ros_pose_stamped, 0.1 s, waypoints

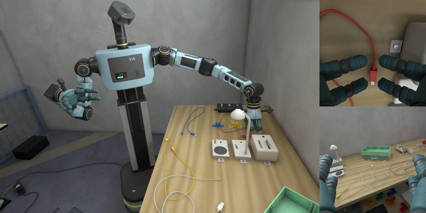R 461 -206 341, 73 68 -6, 67 -73 -11, 112, tips 19 -66 131, 19 66 131, -19 66 131, -19 -66 131. L 520 559 33, 15 -2 -99, 91 -39 15, 13, tips 19 15 109, 19 -14 109, -19 -14 109, -19 15 109. Base. Camera 1203 -48 617, -89 17 -43, 24 96 -11
right_pose: {position: {x: 0.4611, y: -0.2062, z: 0.3414}, orientation: {x: -0.691, y: -0.229, z: -0.623, w: 0.287}}
right_gripper: {position: 0.1117}
right_thumb: {thumb_x: 0.0186, thumb_y: -0.0659, thumb_z: 0.1312}
right_index: {index_x: 0.0186, index_y: 0.0657, index_z: 0.1312}
right_middle: {middle_x: -0.0186, middle_y: 0.0657, middle_z: 0.1312}
right_ring: {ring_x: -0.0186, ring_y: -0.0657, ring_z: 0.1312}
left_pose: {position: {x: 0.5205, y: 0.5587, z: 0.0331}, orientation: {x: 0.831, y: 0.550, z: 0.058, w: 0.052}}
left_gripper: {position: 0.0129}
left_thumb: {thumb_x: 0.0186, thumb_y: 0.0147, thumb_z: 0.1091}
left_index: {index_x: 0.0186, index_y: -0.0144, index_z: 0.1088}
left_middle: {middle_x: -0.0186, middle_y: -0.0143, middle_z: 0.1090}
left_ring: {ring_x: -0.0186, ring_y: 0.0148, ring_z: 0.1090}
base: {forward: 0.0000, left: 0.0000, turn_left: 0.000}

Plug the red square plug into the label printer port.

right_pose: {position: {x: 0.4614, y: -0.2069, z: 0.3411}, orientation: {x: -0.692, y: -0.230, z: -0.622, w: 0.287}}
left_pose: {position: {x: 0.5242, y: 0.5594, z: 0.0339}, orientation: {x: 0.834, y: 0.542, z: 0.058, w: 0.086}}
left_gripper: {position: 0.0123}
left_thumb: {thumb_x: 0.0186, thumb_y: 0.0147, thumb_z: 0.1092}
left_index: {index_x: 0.0186, index_y: -0.0145, index_z: 0.1092}
left_middle: {middle_x: -0.0186, middle_y: -0.0142, middle_z: 0.1095}
left_ring: {ring_x: -0.0186, ring_y: 0.0143, ring_z: 0.1095}
base: {forward: 0.0002, left: 0.0003, turn_left: -0.001}
